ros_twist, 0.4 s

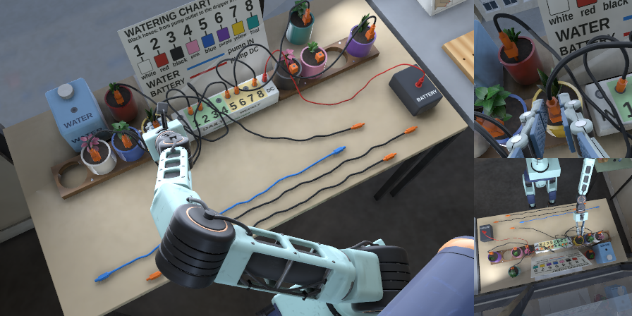R 640 219 156, 71 0 -71, 0 -100 0, 18. Base. Camera 47 268 1200, 36 -18 -92, -45 -89 -1

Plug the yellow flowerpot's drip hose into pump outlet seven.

twist: {linear: {x: -0.009, y: 0.000, z: 0.032}, angular: {x: 0.00, y: 0.00, z: 0.00}}
gripper: {position: 0.028}
cmd_vel: {linear: {x: 0.000, y: 0.000}, angular: {z: 0.000}}
